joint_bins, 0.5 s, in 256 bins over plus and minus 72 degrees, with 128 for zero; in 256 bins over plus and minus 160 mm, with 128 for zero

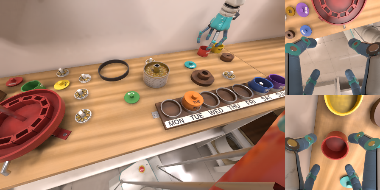R joints 61 79 -100 70 109 -43 -137, 444 -605 64, 14 -3 -99, -69 72 -11, 75, tips 0 -44 123, 44 0 123, 0 44 123, -44 0 123. L joints 104 82 -103 137 -80 69 -5, 314 277 266, 0 -1 -100, 25 -97 0, 76, tips 0 45 123, 45 0 123, 0 -45 123, -45 0 123. Torso joints 585. Base. Head -30 52. Camera 141 -37 313, 54 -31 -79, -50 -87 0

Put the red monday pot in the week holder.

124 122 125 121 133 134 123 115 128 135 128 122 128 128 128 122 128 134 128 128 128 128 128 128 128 128 128 154 128 128 128 128 128 128 128 128 128 128 128 128 128 128 128 128 128 128
